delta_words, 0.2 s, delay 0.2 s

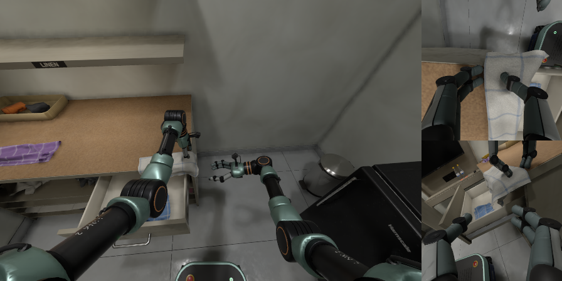R 12 665 393, -96 27 4, 13 36 92, 69, tips 0 -44 145, 12 43 146, -12 43 146. L -117 646 498, 10 99 5, 9 4 -100, 30, tips 0 24 146, 12 -24 147, -12 -23 147. Base. Head 0 48. Camera 1465, 0 74 67, 100 0 0

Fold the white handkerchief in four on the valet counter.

R right 0 open 1t500500500i500501500m500500500 L up 1 near 1 close 1t500501500i500500500m500500499 B500500500
